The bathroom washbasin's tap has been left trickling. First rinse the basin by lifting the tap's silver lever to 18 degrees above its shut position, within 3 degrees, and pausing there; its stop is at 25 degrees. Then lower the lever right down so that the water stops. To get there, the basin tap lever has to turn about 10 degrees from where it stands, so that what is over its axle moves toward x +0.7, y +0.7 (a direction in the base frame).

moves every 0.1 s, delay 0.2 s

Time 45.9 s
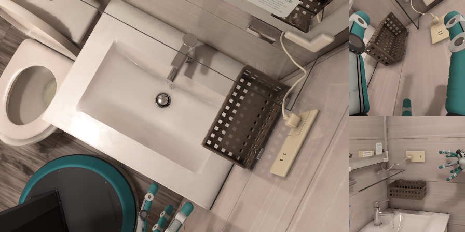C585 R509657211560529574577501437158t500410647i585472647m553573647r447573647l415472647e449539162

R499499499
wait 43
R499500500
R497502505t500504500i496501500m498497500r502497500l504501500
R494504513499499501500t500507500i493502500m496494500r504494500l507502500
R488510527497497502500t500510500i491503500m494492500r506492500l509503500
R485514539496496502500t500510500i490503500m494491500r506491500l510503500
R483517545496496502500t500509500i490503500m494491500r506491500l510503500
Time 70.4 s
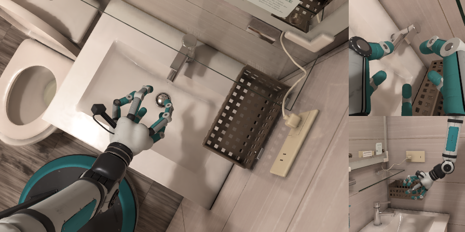C585 R487687272536556575590500457074t500455647i542486646m527536647r474536647l457487647e445554206

done
